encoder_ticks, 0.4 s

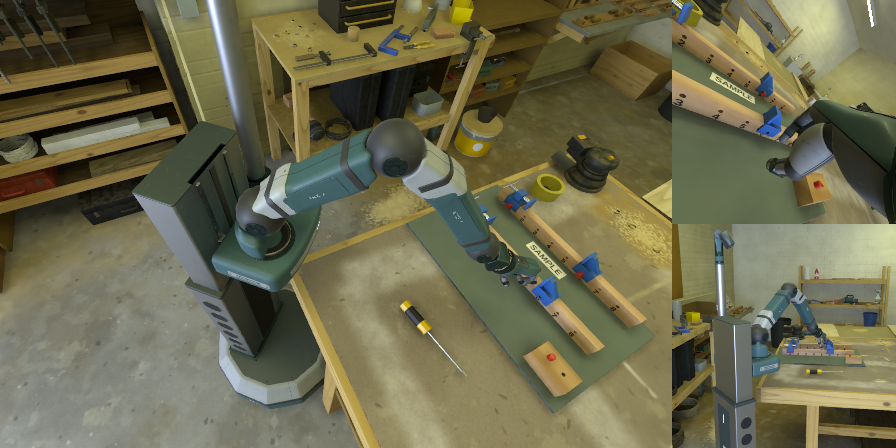R joints -13 43 99 -14 -6, 712 165 114, 28 0 -96, 92 30 26, 18, tips 15 24 124, 15 70 126, 6 43 74. Torso joints 714. Base. Camera 346 -388 915, -16 56 -81, 94 34 5
1898,2538,3170,1887,1979,18,15,24,124,15,70,126,6,43,74,714,0,0,2048

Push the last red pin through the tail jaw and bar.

1964,2576,3154,1802,2313,18,15,24,124,15,70,126,6,43,74,714,0,0,2048
